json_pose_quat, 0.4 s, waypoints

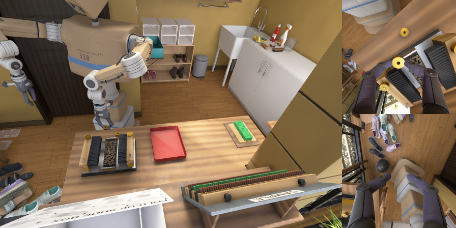R 341 -298 985, 0 0 -100, -88 -47 0, 36, tips 0 -26 146, 0 26 147. L 370 153 926, 0 1 -100, 19 98 1, 22, tips 0 18 146, 0 -20 147. Base. Camera 984 591 1689, -73 -9 -68, -19 98 8
{"right": {"position": [0.341, -0.298, 0.985], "rotation": [0.001, 0.858, -0.514, -0.001], "gripper": 0.036, "thumb": [0.000, -0.026, 0.146], "index": [0.000, 0.026, 0.147]}, "left": {"position": [0.370, 0.153, 0.926], "rotation": [0.000, 0.097, 0.995, 0.004], "gripper": 0.022, "thumb": [0.000, 0.018, 0.146], "index": [0.000, -0.020, 0.147]}, "base": [0.000, 0.000, 0.000]}

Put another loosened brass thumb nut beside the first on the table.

{"right": {"position": [0.341, -0.299, 0.985]}, "left": {"position": [0.344, 0.114, 0.877], "rotation": [-0.001, 0.330, 0.944, 0.002], "gripper": 0.008, "thumb": [0.000, 0.005, 0.141], "index": [0.000, 0.001, 0.138]}}
